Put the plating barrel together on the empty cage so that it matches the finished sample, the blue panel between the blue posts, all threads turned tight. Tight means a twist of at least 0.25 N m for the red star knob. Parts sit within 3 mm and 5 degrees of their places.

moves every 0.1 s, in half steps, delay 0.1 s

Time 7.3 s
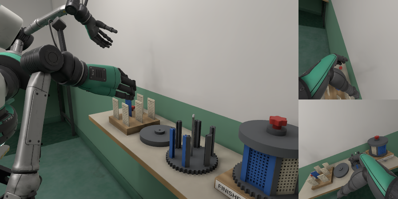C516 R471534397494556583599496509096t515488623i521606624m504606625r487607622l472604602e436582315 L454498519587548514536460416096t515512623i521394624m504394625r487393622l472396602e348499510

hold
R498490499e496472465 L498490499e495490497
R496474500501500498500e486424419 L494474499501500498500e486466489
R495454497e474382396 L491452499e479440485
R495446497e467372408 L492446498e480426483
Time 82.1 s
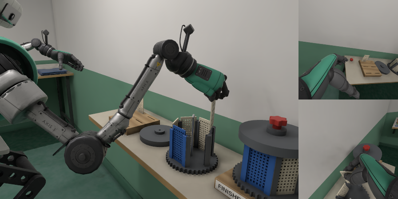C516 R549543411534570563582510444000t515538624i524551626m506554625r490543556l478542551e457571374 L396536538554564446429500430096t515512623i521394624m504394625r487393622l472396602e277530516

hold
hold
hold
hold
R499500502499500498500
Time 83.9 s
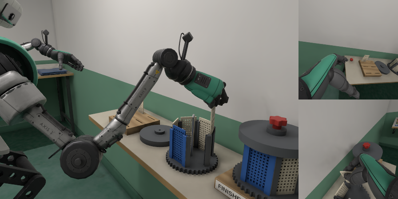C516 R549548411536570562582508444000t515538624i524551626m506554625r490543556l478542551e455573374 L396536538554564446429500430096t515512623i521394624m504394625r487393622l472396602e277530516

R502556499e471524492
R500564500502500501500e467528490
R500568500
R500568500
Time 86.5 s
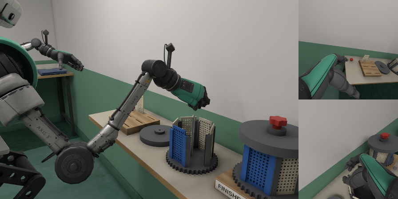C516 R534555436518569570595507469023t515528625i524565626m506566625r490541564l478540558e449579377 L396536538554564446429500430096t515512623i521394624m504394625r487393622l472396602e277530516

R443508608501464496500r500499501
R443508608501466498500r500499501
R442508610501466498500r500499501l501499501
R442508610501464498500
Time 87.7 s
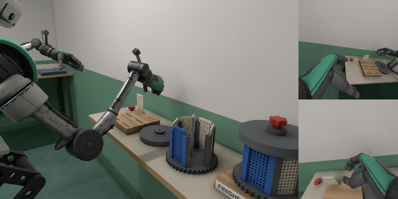C516 R496560501470568566592501540023t515528625i524565626m506566625r490540566l479539560e448577402 L396536538554564446429500430096t515512623i521394624m504394625r487393622l472396602e277530516

R447514601502468499500e517472534
R456522585502474499500e515474527
R473532555501484498500
R489534524500492500500
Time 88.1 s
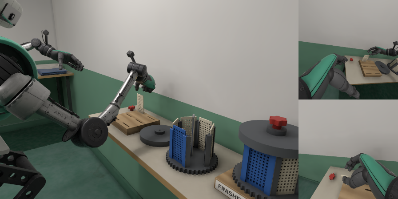C516 R486564518459569560583500556023t515528625i524565626m506566625r490540566l479539560e450572409 L396536538554564446429500430096t515512623i521394624m504394625r487393622l472396602e277530515

R496526505
R500510500502500501500
R501500498
hold
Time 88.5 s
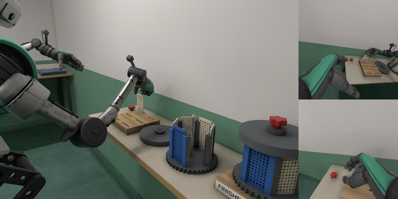C516 R485567519458568560582500557023t515528625i524565626m506566625r490540566l479539560e449573409 L396536538554564446429500430096t515512623i521394624m504394625r487393622l472396602e277530515

R501500498
R500506500t500506500i500494500m500495500
R500520500
R500528500t500506500i500494500m500495500
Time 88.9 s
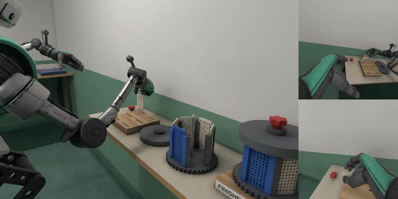C516 R485569519458568560582500557015t515532625i524561626m506562625r490540566l479539560e448574408 L396536538554564446429500430096t515512623i521394624m504394625r487393622l472396602e277530515

R501528498t500505500i500494500m500495500
R501520498t500505500i500494500m500495500
R501512498t500505500i500493500m500495500
R500502500t500505500i500494500m500495500
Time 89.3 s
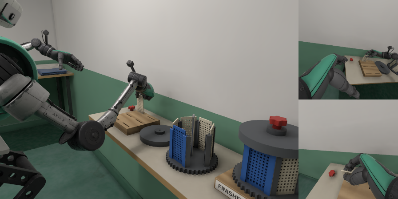C516 R485573518458568560582500557003t515537625i524555626m506556625r490540566l479539560e447575407 L396536538554564446429500430096t515512623i521394624m504394625r487393622l472396602e277530515

Rt500501500i500498499m500495500
Rt500504498i499496498m500499499
Rt500510496i499495498m500498498r500500498l500501498
Rt501513495r500500497l501500497
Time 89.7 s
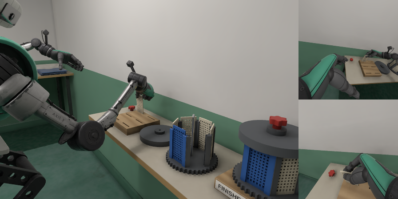C516 R485573518458568560582500557001t515536625i524551626m506553625r490540565l479539559e447575407 L396536538554564446429500430096t515512623i521394624m504394625r487393622l472396602e277530515

Rt501513496i499498499m499498499l501500497
Rt501511497r500500497l501500497
Rr500500497
hold
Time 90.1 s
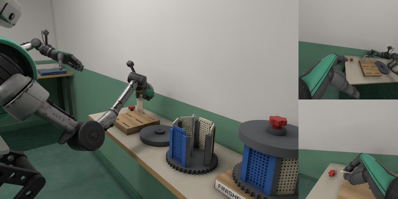C516 R485573518458568560582500557000t515537625i523551626m506553624r491540561l480539555e447575407 L396536538554564446429500430096t515512623i521394624m504394625r487393622l472396602e277530515

R500496500r500500497l500500498
R500480500
R501458496500502500500
R507436477500510500500r499501498l500501498
R517428451500522500500
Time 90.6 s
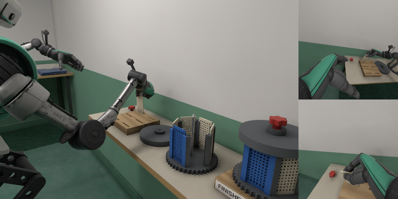C516 R486568518459568561583500556000t515537625i523551626m506553625r491540559l479539554e449574408 L396536538554564446429500430096t515512623i521394624m504394625r487393622l472396602e277530515

R528438421500538500500
R536454400500550500500
R540462387500556500500i500499499m500497498r500501499l500501499
R540462385500558500500
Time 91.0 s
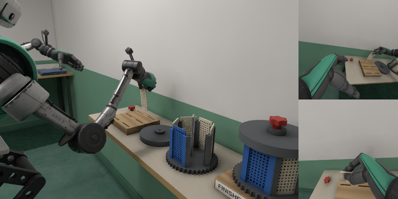C516 R493557502477568570595500531000t514537625i523550626m506554625r490541557l479540552e449577399 L396536538554564446429500430096t515512623i521394624m504394625r487393622l472396602e277530515

R540464387500558500500
R539464389500558500500r500502499
R539464389499556502500
R541464389499556502500
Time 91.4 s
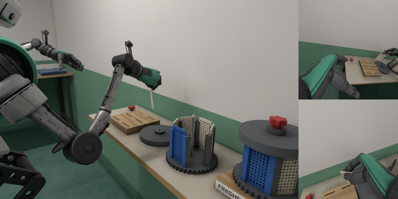C516 R502549480506568573600500492000t514537625i523550626m506554624r490542556l478541551e448579393 L396536538554564446429500430096t515512623i521394624m504394625r487393622l472396602e277530515

R541464389498558501500e517490484
R541464391498558499500e521484485
R541464391498558499500e524482488
R542464392500558500500e526478491
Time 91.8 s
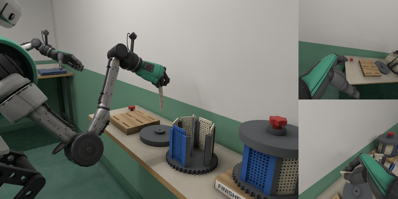C516 R513541455537568564587500450000t514537625i523550626m506554624r490543556l478541551e451577391 L396536538554564446429500430096t515512623i521394624m504394625r487393622l472396602e277530516

R542464392499558502500e529474492
R542464392499558502500e531468493
R542462392500560500500
R544462392500560500500e520476523
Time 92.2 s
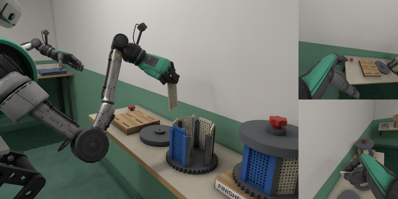C516 R522534436556568548565500424000t514537625i523550626m506554624r490543556l478541551e457571389 L396536538554564446429500430096t515512623i521394624m504394625r487393622l472396602e277530516

R544464392499558502500e511480549
R543468396499556502500e506480556
R542482402498554499500e502484549
R539504411498550499500e493494546
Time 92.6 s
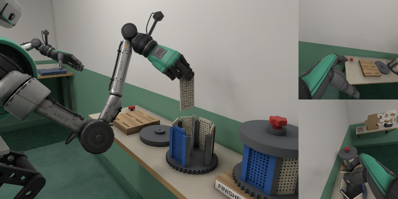C516 R532527414570568524531501405000t514537625i523550626m506554625r490543556l478541551e459567398 L396536538554564446429500430096t515512623i521394624m504394625r487393622l472396602e277530516

R529534438498536501500e477512543
R517552463498522499500e464526537
R507558483498512499500e463532520
R504548495
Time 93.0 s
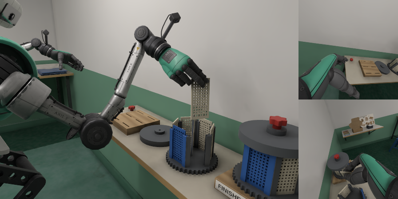C516 R537534402573568508510501401000t514537625i523550626m506554625r490543556l478541551e453571405 L396536538554564446429500430096t515512623i521394624m504394625r487393622l472396602e277531516

R502526499t503511496m500496498
R500512500
hold
hold
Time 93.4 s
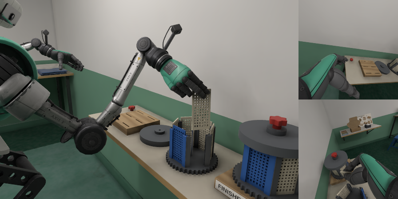C516 R538539402573568506508500400000t515537625i523550626m506554624r490543556l478541551e451573405 L396536538554564446429500430096t515512623i521394624m504394625r487393622l472396602e277530516

hold
R498502499504508501500
R499504498508514500500
R497508497512518501500
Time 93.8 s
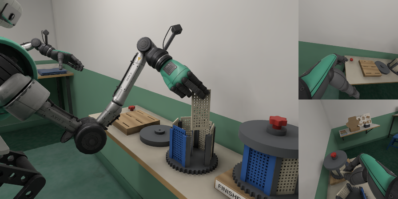C516 R537540402573568505504503400000t515537624i523550626m506554624r490543556l478541551e451573406 L396536538554564446429500430096t515512623i521394624m504394625r487393622l472396602e277530516

R497512497512518501500
R497520497508514502500
R499522498
R501516498
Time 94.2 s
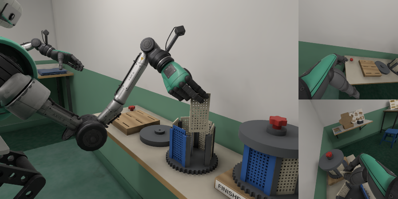C516 R537543401573569502494508400000t515537624i523550626m506554624r490543556l478541551e450572407 L396536538554564446429500430096t515512623i521394624m504394625r487393622l472396602e277530516

hold
hold
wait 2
R498500499499500498500
hold
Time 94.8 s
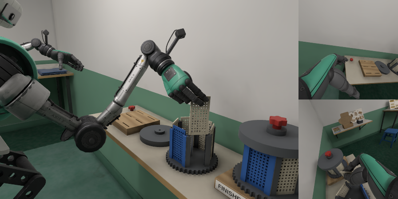C516 R537544401573568501495508400000t515537624i523550626m506554624r490543556l478541551e450573407 L396536538554564446429500430096t515512623i521394624m504394625r487393622l472396602e277530516

R500502500
R501504498
R500508500
R500510500
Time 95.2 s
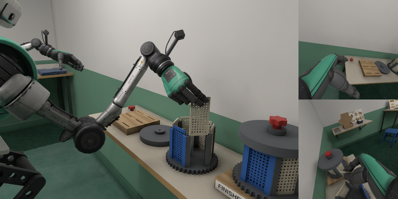C516 R537545401573568501495508400000t515537624i523550626m506554624r490543556l478541551e449574407 L396536538554564446429500430096t515512623i521394624m504394625r487393622l472396602e277530516

R500510500
hold
hold
R500500500
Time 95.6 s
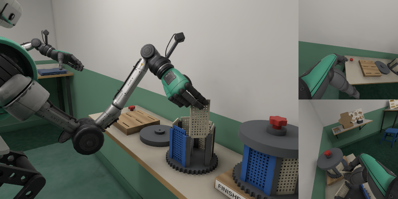C516 R537547401573568501495508400000t515537624i523550626m506554624r490543556l478541551e448574407 L396536538554564446429500430096t515512623i521394624m504394625r487393622l472396602e277530516

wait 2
R498516499
R498536499
R500554500
R500564500
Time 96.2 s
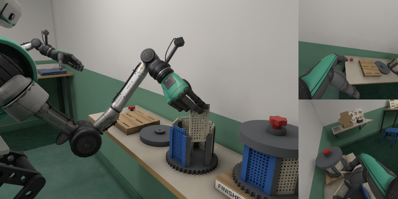C516 R537553401573568501495508400000t515537624i523551626m506554624r490543556l478541551e445577406 L396536538554564446429500430096t515512623i521394624m504394625r487393622l472396602e277530516

R501568498
R501568498e468528482
R500560500e473522484
R500548500
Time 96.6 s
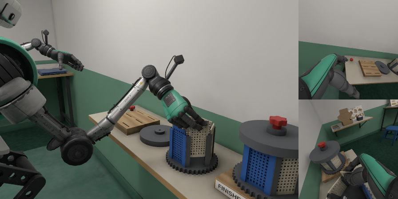C516 R537566401573568501495508400000t515537624i523551626m506554624r490543556l478541551e439583402 L396536538554564446429500430096t515512623i521394624m504394625r487393622l472396602e277531516

R500534500
R500524500
R500512500
hold
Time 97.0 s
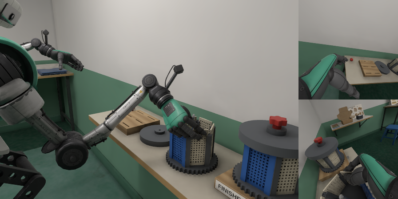C516 R537571401573568501495508400000t515537624i523551626m506554624r490543555l478541551e437584402 L395536538554564446429500430096t515512623i521394624m504394625r487393622l472396602e277530516

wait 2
Rt502506499i500499500m500498499
R502502501t500499500i500501500m500499500
Rm500501500
R501496502t500499500i500502501m500502500
